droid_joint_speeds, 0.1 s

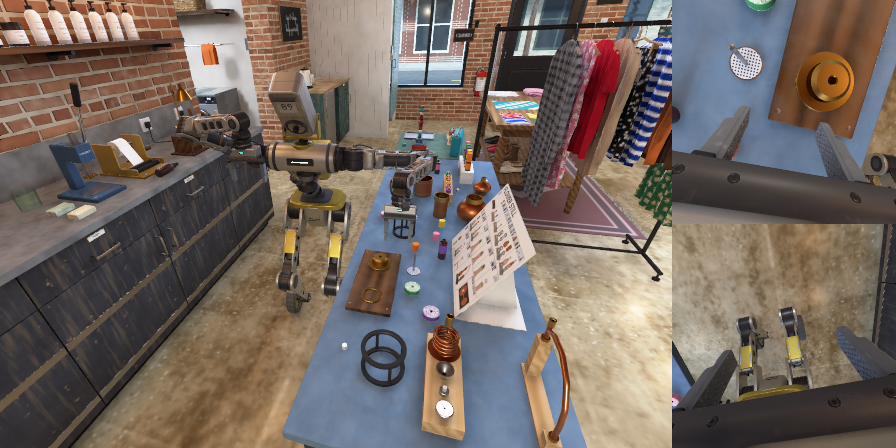R joints 133 41 -95 114 -50 98 -106, 314 -134 281, 0 0 -100, 0 -100 0, 110. L joints 104 101 -99 122 -96 78 20, 352 429 91, 31 -1 -95, -3 -100 0, 73. Torso joints 300. Base. Camera 1357 442 751, -83 -20 -51, -21 98 -4

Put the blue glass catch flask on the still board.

[-0.02, 0.00, -0.01, 0.03, -0.02, -0.03, 0.01, 0.00, 0.60, 0.67, -0.14, -0.03, -0.01, 0.52, -0.30, 0.34, 0.012, 0.000, 0.000, 0.00]
